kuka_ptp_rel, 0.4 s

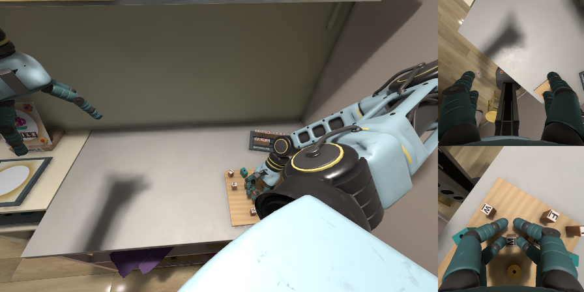R joints 47 112 -104 124 117 -33 -10, 204 -361 854, 7 46 -88, 99 -16 0, 7, tips 19 -12 129, 19 11 129, -19 15 130, -19 -15 130. L joints 122 -5 -106 48 -54 98 -39, 513 -31 1225, 0 0 -100, 0 -100 0, 112, tips 19 66 131, 19 -66 131, -19 -66 131, -19 66 131. Torso joints 762. Base. Camera 105 -60 1458, 44 -48 -76, -74 -68 0

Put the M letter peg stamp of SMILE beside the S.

R: PTP_REL {A1 0.40, A2 2.42, A3 2.20, A4 1.44, A5 0.17, A6 -3.39, A7 -0.50}
R: GRIP(13.7)
R: SET_thumb({thumb_x 0.0, thumb_y -7.4, thumb_z 3.5})
R: SET_index({index_x 0.0, index_y 10.3, index_z 4.0})
R: SET_middle({middle_x 0.0, middle_y 10.3, middle_z 4.5})
R: SET_ring({ring_x 0.0, ring_y -10.1, ring_z 4.5})
L: PTP_REL {A1 0.02, A2 0.08, A3 0.01, A4 0.12, A5 0.00, A6 -0.03, A7 0.03}
